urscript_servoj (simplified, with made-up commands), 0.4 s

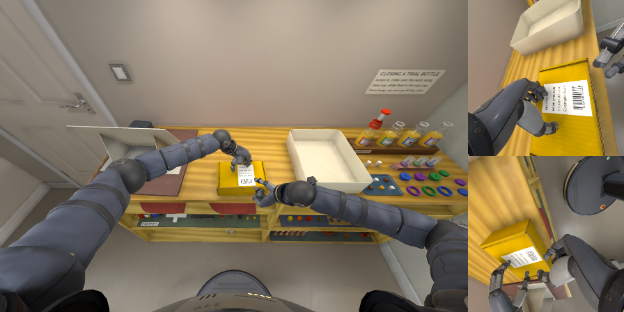R joints 39 51 -72 122 36 -51 -137, 471 -91 972, 77 57 -28, -34 -1 -94, 14, tips 15 27 124, 15 67 126, 6 43 74, -10 40 66, -22 39 60. L joints 64 13 -81 67 69 -52 -6, 591 -28 932, -7 11 -99, -53 84 12, 60, tips 15 -10 124, 21 -87 125, 5 -83 125, -13 -83 122, -28 -86 109. Torso joints 831. Base. Head 0 49. Camera 128 0 1540, 66 0 -75, 0 -100 0
right: servoj([0.6808, 0.8845, -1.2632, 2.1278, 0.6321, -0.8976, -2.3891])
right: rq_move(219)
right: set_thumb([0.015, 0.027, 0.124])
right: set_index([0.015, 0.067, 0.126])
right: set_middle([0.006, 0.043, 0.074])
right: set_ring([-0.010, 0.040, 0.066])
right: set_little([-0.022, 0.039, 0.060])
left: servoj([1.1132, 0.2300, -1.4200, 1.1609, 1.1958, -0.9128, -0.1023])
left: rq_move(96)
left: set_thumb([0.015, -0.010, 0.124])
left: set_index([0.021, -0.087, 0.125])
left: set_middle([0.005, -0.083, 0.125])
left: set_ring([-0.013, -0.083, 0.122])
left: set_little([-0.028, -0.086, 0.109])
set_torso([0.831])
set_base([0.000, 0.000, 0.0000])
set_head([0.0016, 0.8502])

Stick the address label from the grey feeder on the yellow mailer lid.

right: servoj([0.6466, 1.1443, -1.2355, 2.3661, 0.6628, -0.8616, -2.3579])
right: rq_move(220)
right: set_thumb([0.015, 0.026, 0.124])
right: set_index([0.014, 0.066, 0.125])
right: set_ring([-0.010, 0.041, 0.066])
right: set_little([-0.021, 0.039, 0.060])
left: servoj([1.1117, 0.2255, -1.4232, 1.1495, 1.1994, -0.9189, -0.1069])
left: rq_move(97)
left: set_index([0.021, -0.083, 0.125])
left: set_middle([0.004, -0.085, 0.126])
left: set_ring([-0.013, -0.084, 0.122])
